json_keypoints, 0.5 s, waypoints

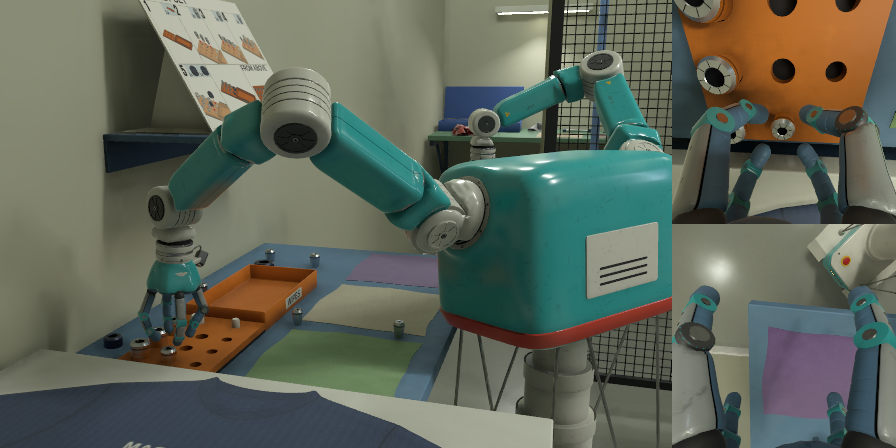R 434 -213 142, 0 0 -100, 0 100 0, 126, tips 0 -73 123, 72 0 123, 0 72 123, -72 0 123. L 260 647 64, 5 6 -100, -10 -99 -6, 40, tips 0 27 123, 27 0 123, 0 -27 123, -27 0 123. Base. Camera -801 1006 488, 82 -53 -22, -54 -84 -1
{"right": {"points": [434.0, -213.1, 261.8, 433.8, -286.3, 141.8, 433.8, -140.2, 141.7], "thumb": [0.0, -72.6, 123.2], "index": [72.4, 0.0, 123.3], "middle": [0.0, 72.4, 123.3], "ring": [-72.4, 0.0, 123.3]}, "left": {"points": [254.4, 640.2, 183.7, 256.8, 617.6, 62.1, 263.1, 677.2, 66.0], "thumb": [0.0, 26.7, 123.5], "index": [26.8, 0.0, 123.1], "middle": [0.0, -26.7, 123.1], "ring": [-26.6, 0.0, 123.3]}, "base": [0.0, 0.0, 0.000]}

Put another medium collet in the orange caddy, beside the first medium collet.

{"right": {"points": [434.2, -213.2, 261.5, 434.1, -286.3, 141.6, 434.1, -140.2, 141.5]}, "left": {"points": [346.6, 460.4, 184.9, 349.2, 436.5, 63.5, 355.5, 496.0, 66.7], "thumb": [0.0, 26.5, 123.4], "index": [26.2, 0.0, 123.1], "middle": [0.0, -26.0, 123.0], "ring": [-26.7, 0.0, 123.3]}, "base": [0.3, 0.0, 0.000]}
